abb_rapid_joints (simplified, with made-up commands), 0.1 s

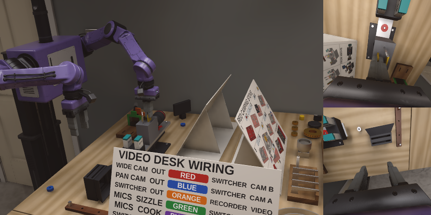R joints 136 76 47 118 66 105 4, 431 -341 251, 0 -1 -100, 1 -100 1, 54. L joints 114 -13 40 54 124 79 -69, 573 -47 198, 0 0 -100, -100 1 0, 3. Torso joints 809. Base. Camera 1163 -1230 755, -38 85 -37, 92 38 -8
T_ROB_R: MoveAbsJ [135.5,75.7,46.7,117.8,66.4,104.9,4.1], v10, fine, tool0;
T_ROB_R: g_MoveTo 54.2;
T_ROB_L: MoveAbsJ [113.8,-13.3,39.5,54.3,123.9,79.1,-69.1], v10, fine, tool0;
T_ROB_L: g_MoveTo 2.7;
Set_torso [808.6];
Set_base [0.0,0.0,0.0];

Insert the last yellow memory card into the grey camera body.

T_ROB_L: MoveAbsJ [113.4,-13.4,39.5,54.2,123.8,78.8,-68.9], v30, fine, tool0;
T_ROB_L: g_MoveTo 0.0;
